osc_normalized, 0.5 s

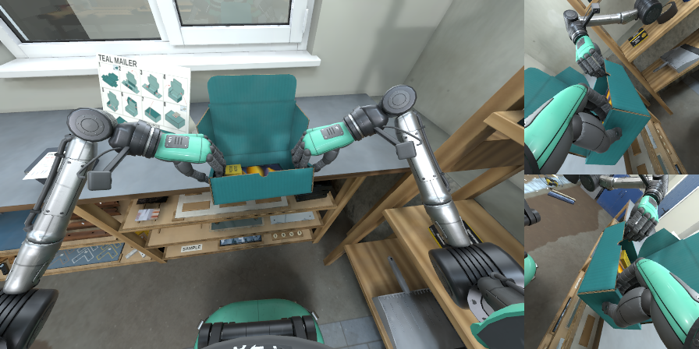R 442 -139 919, 5 16 -99, -3 99 16, 4, tips 14 34 123, 20 53 126, 4 55 126, -12 57 120, -27 55 109. L 422 91 930, 9 -26 -96, -9 96 -27, 5, tips 15 -34 124, 21 -55 123, 5 -53 125, -12 -54 121, -27 -55 109. Base. Head -4 40. Camera 154 -5 1255, 64 -5 -77, -6 -100 1

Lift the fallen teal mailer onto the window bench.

[0.314, 0.065, 0.001, 0.023, -0.374, -0.036, 1.00, 0.000, 0.000, 0.000, 0.000, 0.000, 0.000, 0.000, 0.000, 0.000, 0.000, 0.000, 0.000, 0.000, 0.000, 0.000, 0.336, 0.067, -0.003, 0.024, -0.379, -0.041, 0.99, 0.000, 0.000, 0.000, 0.000, 0.000, 0.000, 0.000, 0.000, 0.000, 0.000, 0.000, 0.000, 0.000, 0.000, 0.000, 0.000, 0.000, 0.000, 0.000, 0.000]
